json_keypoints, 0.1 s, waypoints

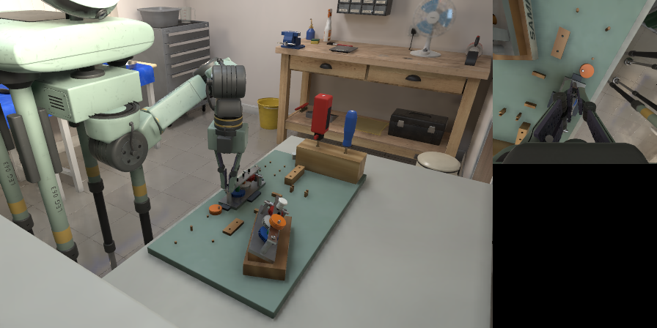R 514 80 943, -2 0 -100, -92 -39 2, 8. Base. Camera 941 -519 1384, -47 75 -47, 84 54 1
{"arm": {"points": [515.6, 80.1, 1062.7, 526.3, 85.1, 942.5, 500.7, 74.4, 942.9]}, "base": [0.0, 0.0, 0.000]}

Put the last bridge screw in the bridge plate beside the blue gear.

{"arm": {"points": [515.5, 80.1, 1058.7, 522.7, 83.6, 938.5, 504.3, 75.9, 938.8]}, "base": [-0.7, -0.3, 0.000]}
